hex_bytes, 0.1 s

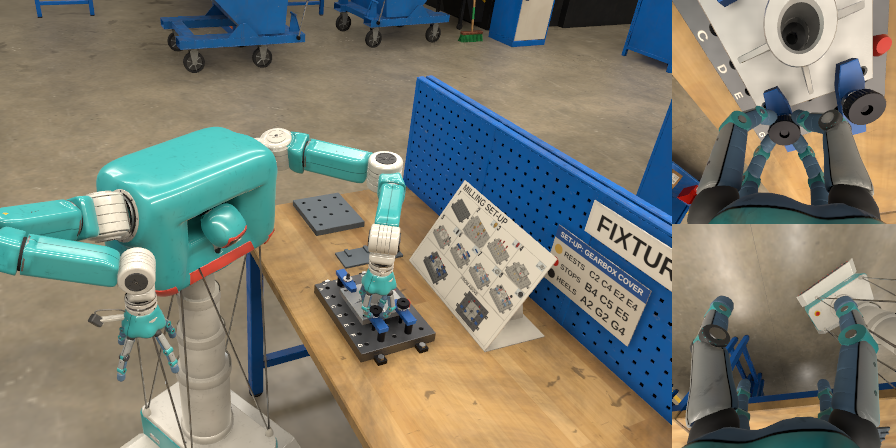R -332 913 922, -1 100 1, 49 0 87, 126, tips 0 -73 123, 72 0 123, 0 72 123, -72 0 123. L 162 983 1182, 0 100 0, 66 0 75, 27, tips 0 20 123, 20 0 122, 0 -20 123, -21 0 123. Base. Camera 1079, 3 53 85, 100 -6 0

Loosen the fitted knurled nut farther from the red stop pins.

800800800800800800000800800800800800800800800800800800800800800800800800800C458008118028118008038007EF8037F0800802800800800
